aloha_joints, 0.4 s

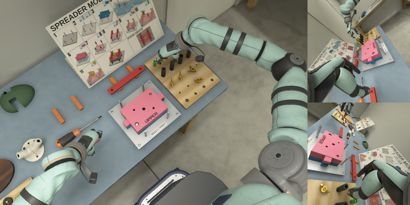R joints 49 68 -44 88 117 -67 -17, 518 -297 125, 1 0 -100, 58 82 1, 24, tips 12 14 104, 12 65 105, 6 37 62. L joints 74 62 -72 119 88 -56 33, 424 86 153, 2 0 -100, -52 86 -1, 27, tips 13 -12 105, 13 -67 105, 6 -37 62. Torso joints 299. Base. Camera 187 35 959, 27 -22 -94, -64 -77 0
[1.289, 1.079, -1.255, 2.072, 1.536, -0.976, 0.577, 0.34, 0.013, -0.012, 0.105, 0.013, -0.067, 0.105, 0.006, -0.037, 0.062, 0.860, 1.194, -0.772, 1.536, 2.047, -1.168, -0.289, 0.30, 0.012, 0.014, 0.104, 0.012, 0.065, 0.105, 0.006, 0.037, 0.062, 0.299, 0.000, 0.000, 0.000]

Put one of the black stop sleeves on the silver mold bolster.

[1.289, 1.081, -1.255, 2.078, 1.532, -0.977, 0.583, 0.34, 0.013, -0.012, 0.105, 0.013, -0.067, 0.105, 0.006, -0.037, 0.062, 0.858, 1.198, -0.771, 1.544, 2.047, -1.165, -0.286, 0.30, 0.012, 0.014, 0.104, 0.012, 0.065, 0.105, 0.006, 0.037, 0.061, 0.299, -0.003, 0.000, 0.006]
